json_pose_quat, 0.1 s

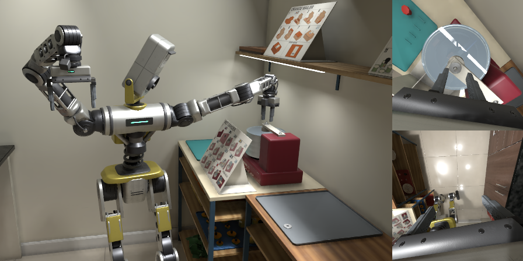R 401 -280 518, 0 0 -100, 0 -100 0, 110. L -20 742 295, 0 1 -100, 94 33 0, 42. Base. Camera 1539 -353 749, -88 38 -27, 39 92 2
{"right": {"position": [0.401, -0.280, 0.518], "rotation": [0.000, 1.000, 0.000, 0.000], "gripper": 0.110}, "left": {"position": [-0.020, 0.742, 0.295], "rotation": [0.002, -0.579, -0.816, -0.004], "gripper": 0.042}, "base": [0.000, 0.000, 0.000]}

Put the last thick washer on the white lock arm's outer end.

{"right": {"position": [0.402, -0.281, 0.518]}, "left": {"position": [0.025, 0.723, 0.308], "rotation": [0.001, -0.593, -0.805, 0.001]}}
